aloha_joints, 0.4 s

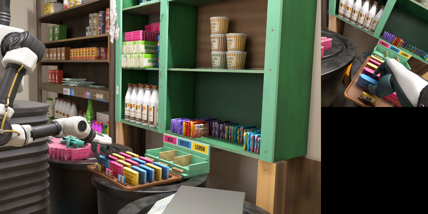R joints -30 12 128 2 -39 26, 342 -249 706, 30 19 -93, 94 -21 26, 14, tips 15 26 125, 15 67 125, 6 44 74, -10 40 66, -22 39 60. Torso joints 263. Base. Camera -635 -1417 1087, 75 65 -11, 66 -75 2
[-0.518, 0.204, 2.240, 0.039, -0.672, 0.455, 0.14, 0.015, 0.026, 0.125, 0.015, 0.067, 0.125, 0.006, 0.044, 0.074, -0.010, 0.040, 0.066, -0.022, 0.039, 0.060, 0.263, 0.000, 0.000, 0.000]

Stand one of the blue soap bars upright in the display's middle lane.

[-0.513, 0.194, 2.205, 0.041, -0.642, 0.442, 0.04, 0.016, 0.033, 0.124, 0.015, 0.061, 0.125, 0.006, 0.044, 0.075, -0.010, 0.040, 0.066, -0.021, 0.039, 0.060, 0.263, 0.000, 0.000, 0.000]
